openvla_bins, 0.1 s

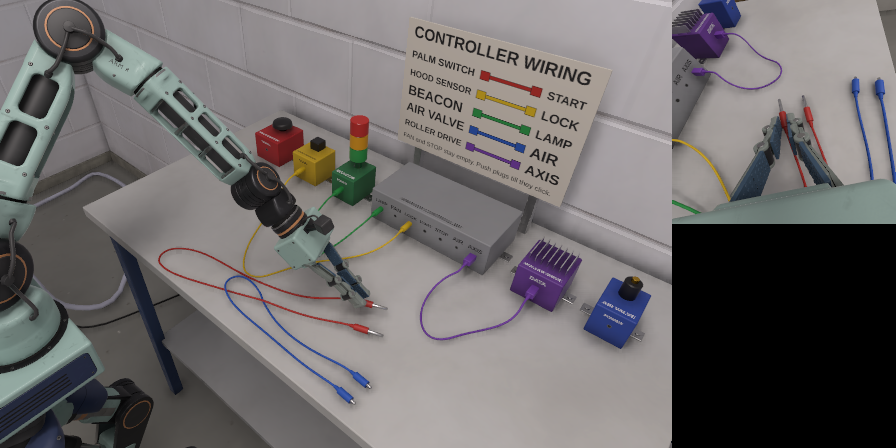R 40 134 937, 64 71 29, -35 61 -71, 12. Base. Camera 755, 0 -76 -65

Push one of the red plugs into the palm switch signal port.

119 112 133 128 117 120 0 128 128 128
